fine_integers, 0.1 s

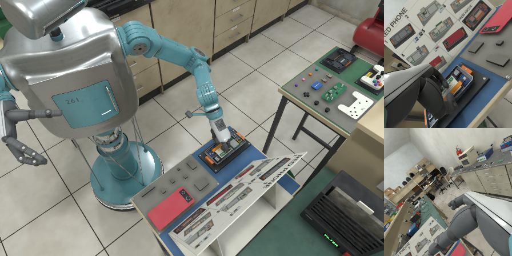R 449 -67 428, 47 85 -23, 84 -51 -19, 96, tips 15 -12 123, 21 106 124, 4 106 125. L 429 418 27, 3 4 -100, -99 -15 -4, 7, tips 18 -31 106, 18 -63 108, 7 -43 73. Base. Camera 907 107 930, -54 22 -81, 40 91 -2
44870,-6697,42816,-18263,-8445,-12858,9600,1501,-1199,12308,2123,10562,12426,403,10632,12533,42862,41812,2674,-23450,20146,20,734,1791,-3078,10584,1773,-6284,10796,667,-4340,7302,0,0,0

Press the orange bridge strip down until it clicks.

44868,-6697,42815,-18263,-8446,-12858,9600,1500,-1198,12309,2123,10560,12426,403,10630,12534,42806,42107,3274,-23447,20148,14,717,1794,-3079,10583,1770,-6277,10787,666,-4348,7333,-3,-5,0
